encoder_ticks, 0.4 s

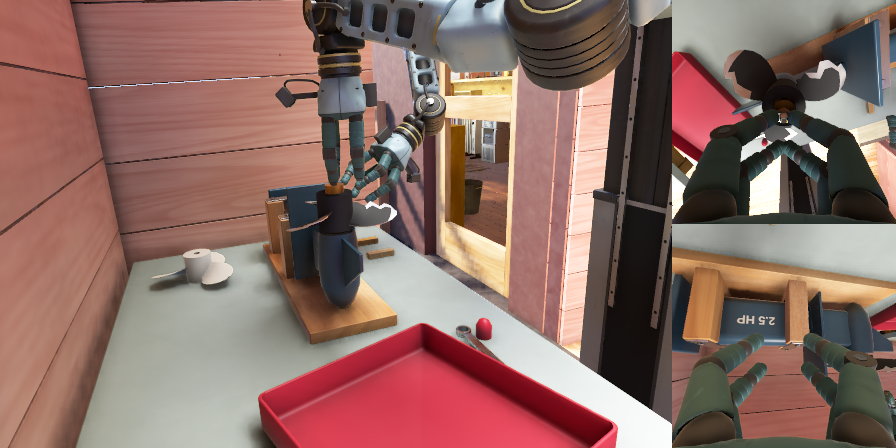R joints 34 89 -110 127 -63 -46 38, 318 -308 161, 80 17 -57, -21 98 0, 40, tips 19 -28 131, 19 28 131, -19 28 131, -19 -28 131. L joints 48 -7 -63 78 40 -105 137, 407 -97 235, 0 0 -100, -36 -93 0, 6, tips 18 11 130, 19 -12 131, -19 -5 128, -19 5 128. Torso joints 840. Base. Camera 605 536 355, -26 -92 -29, -96 29 -7
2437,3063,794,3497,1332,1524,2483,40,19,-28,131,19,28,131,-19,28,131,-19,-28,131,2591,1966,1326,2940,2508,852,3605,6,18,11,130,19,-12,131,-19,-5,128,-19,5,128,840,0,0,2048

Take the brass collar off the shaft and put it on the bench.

2437,3062,793,3498,1333,1523,2482,41,19,-28,130,19,28,131,-19,28,131,-19,-28,131,2570,1942,1350,2928,2469,838,3767,0,18,-6,122,19,16,115,-19,13,117,-19,-13,117,840,0,0,2048
